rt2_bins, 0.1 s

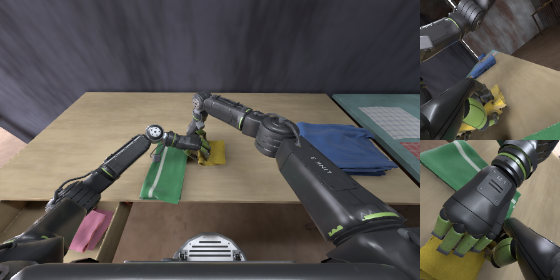R 549 40 833, 0 -43 -90, 0 90 -43, 15, tips 16 36 122, 21 65 125, 4 66 124, -12 64 122, -28 66 109. L 458 36 835, 0 -43 -90, 1 90 -43, 27, tips 15 -25 124, 21 -68 126, 4 -68 125, -13 -69 122, -28 -71 110. Base. Head 0 49. Camera 102 2 1358, 66 0 -75, 0 -100 0

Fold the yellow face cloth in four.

0 128 130 132 128 128 128 208 128 127 128 128 128 128 128 128 128 128 128 128 128 128 128 128 130 132 128 128 128 182 128 128 128 128 128 128 128 128 128 128 128 128 128 128 128 128 128 128 128 128
